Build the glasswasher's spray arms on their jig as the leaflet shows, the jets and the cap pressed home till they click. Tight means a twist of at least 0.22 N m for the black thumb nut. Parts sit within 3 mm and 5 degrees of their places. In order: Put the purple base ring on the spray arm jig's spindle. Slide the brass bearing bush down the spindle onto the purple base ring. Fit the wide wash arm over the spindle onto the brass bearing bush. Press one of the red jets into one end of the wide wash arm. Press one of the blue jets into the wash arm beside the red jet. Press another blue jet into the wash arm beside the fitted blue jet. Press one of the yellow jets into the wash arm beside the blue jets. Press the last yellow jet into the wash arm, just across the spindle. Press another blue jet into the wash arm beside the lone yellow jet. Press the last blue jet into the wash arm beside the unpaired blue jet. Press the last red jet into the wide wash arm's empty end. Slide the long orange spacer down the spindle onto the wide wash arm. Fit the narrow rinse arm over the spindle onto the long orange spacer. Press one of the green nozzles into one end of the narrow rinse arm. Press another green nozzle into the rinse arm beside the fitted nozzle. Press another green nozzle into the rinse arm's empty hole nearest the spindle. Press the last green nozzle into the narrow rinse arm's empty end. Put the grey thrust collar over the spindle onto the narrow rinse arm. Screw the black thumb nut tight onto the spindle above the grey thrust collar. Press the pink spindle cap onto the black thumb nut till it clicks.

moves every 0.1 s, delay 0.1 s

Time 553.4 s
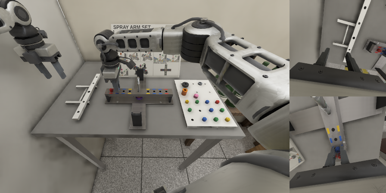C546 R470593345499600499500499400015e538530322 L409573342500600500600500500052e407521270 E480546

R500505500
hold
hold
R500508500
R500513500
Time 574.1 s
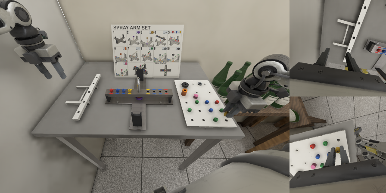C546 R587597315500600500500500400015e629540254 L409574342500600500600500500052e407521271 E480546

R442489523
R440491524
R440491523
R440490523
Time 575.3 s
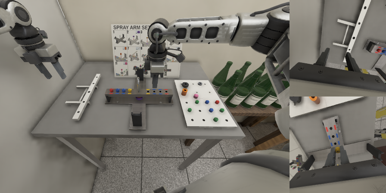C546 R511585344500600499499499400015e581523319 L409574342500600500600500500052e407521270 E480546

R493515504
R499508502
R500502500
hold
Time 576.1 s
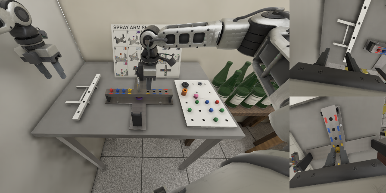C546 R508591345500600500500500400015e575526321 L409574342500600500600500500052e407521270 E480546

R499510500501500500500
R500509500
R500508500
R500505500
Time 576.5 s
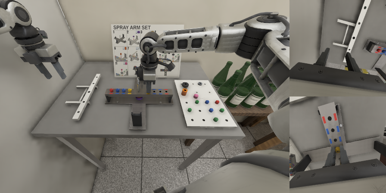C546 R507595345500600500500500400015e575527321 L409574342500600500600500500052e407521270 E480546

hold
hold
R500508500
R500514500
R500515500
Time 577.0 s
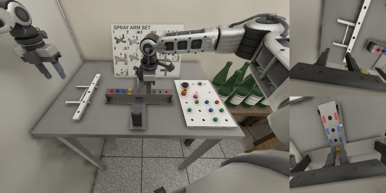C546 R507595346500600501500501400015e574528322 L409573342500600500600500500052e407521271 E480546

R500513500
R500508500
R500503500
R500502500e499497500
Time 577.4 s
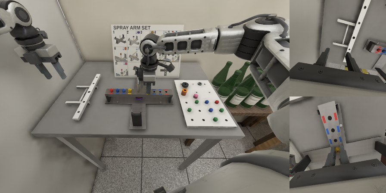C546 R507595345500600501500501400015e575528322 L409574342500600500600500500052e407521271 E480546

R500501500
hold
hold
R500501500500500500513
hold
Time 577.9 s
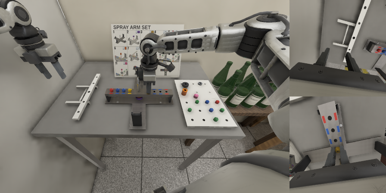C546 R507595345500600501500501400015e574527321 L409573342500600500600500500052e407521270 E480546

hold
hold
R500499500
R500491500
R503482500
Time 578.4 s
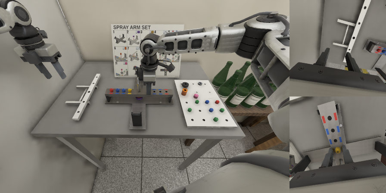C546 R507596345500600500500500400028e574527321 L409573342500600500600500500052e407521270 E480546

R517480498
R534484496
R549495495
R556505494
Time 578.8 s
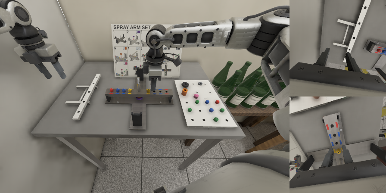C546 R515588344500600501500501400028e582524319 L409573342500600500600500500052e407521270 E480546

R559511493
R559511493
R559511493
R559510493
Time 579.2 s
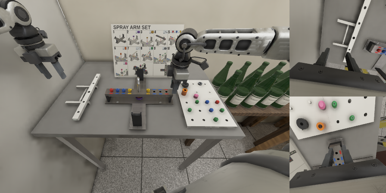C546 R543592341499600501500501400028e607529303 L409573342500600500600500500052e407521270 E480546

R559510493
R558510494
R556510494
R551511494
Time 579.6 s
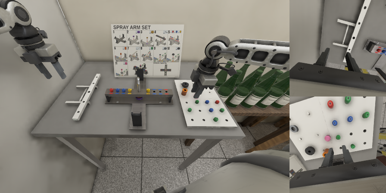C546 R565596339499600501500501400028e618532290 L409573342500600500600500500052e407521270 E480546

R534516496
R517521499
R506520500
R501516500
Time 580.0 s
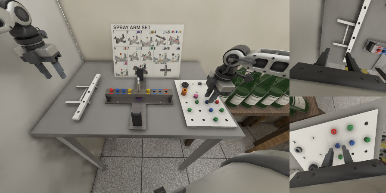C546 R580602337499600501500501400028e623534280 L409573342500600500600500500052e407521270 E480546

R499509500
hold
hold
hold
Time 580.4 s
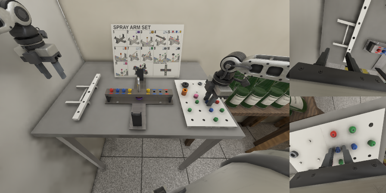C546 R581607337500600500500500400028e623534281 L409573342500600500600500500052e407521270 E480546

R500500500500500500472
hold
hold
hold
R500495500
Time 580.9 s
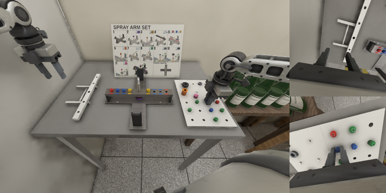C546 R581607337500600500500500400015e623534281 L409573342500600500600500500052e407521270 E480546

R500485500
R488478502
R469477504
R451479507e483490532 Le500500500
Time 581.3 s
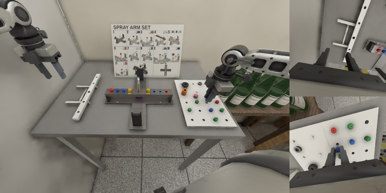C546 R577600338500600501500501400015e622534281 L409573342500600500600500500052e407521271 E480546

R441482508
R438483508
R437485507
R437484507
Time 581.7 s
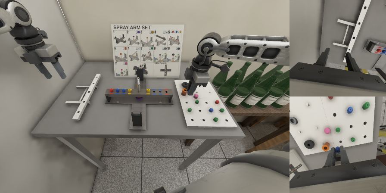C546 R552593341500600500500500400015e612530297 L409574342500600500600500500052e407521270 E480546

R437484508
R438485508e452486533
R440488507
R453496506
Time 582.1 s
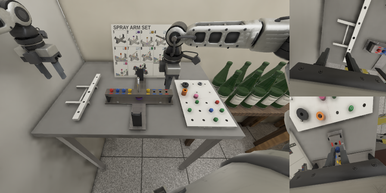C546 R522585344500600500499500400015e588523316 L409574342500600500600500500052e407521270 E480546

R473510503
R490514502
R498509501
hold
